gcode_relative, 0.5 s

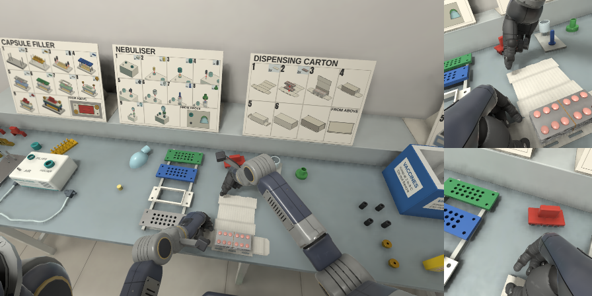R 486 52 844, -30 43 -85, 94 -2 -34, 10, tips 15 29 124, 15 64 125, 6 43 75, -10 40 66, -21 39 60. L 334 80 818, -2 -41 -91, -100 2 1, 14, tips 12 -26 125, 15 -66 126, 6 -44 74, -10 -40 66, -21 -39 60. Base. Camera 109 9 1511, 65 8 -76, 13 -99 0

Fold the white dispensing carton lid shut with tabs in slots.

T1 G91 G1 X-2.8 Y-0.9 Z-13.4 A0.0 B0.1 C-0.5 S9.6
T2 G91 G1 X-5.0 Y0.5 Z-4.1 A-0.3 B-0.1 C-0.3 S15.9
T2 M100 (thumb) 3.6 -3.6 -1.2
